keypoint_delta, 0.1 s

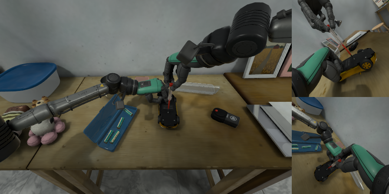R 77 241 322, -10 99 9, -49 -13 86, 1, tips 18 39 124, 24 58 126, 6 52 124, -10 43 56, -22 41 51. L 74 367 380, 59 80 6, -80 60 -5, 0, tips 21 -44 80, 17 -50 125, 6 -44 74, -10 -40 66, -22 -39 60. Base. Head 5 25. Camera 417, -2 67 75, 100 2 0

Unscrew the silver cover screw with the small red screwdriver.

R503500504496500503495501491t497508497i498490496m501502501r500500500l500500500 L500502500500500501500500501t500501500i499497500m500500500r500500500l500500501 B500500500 E499500
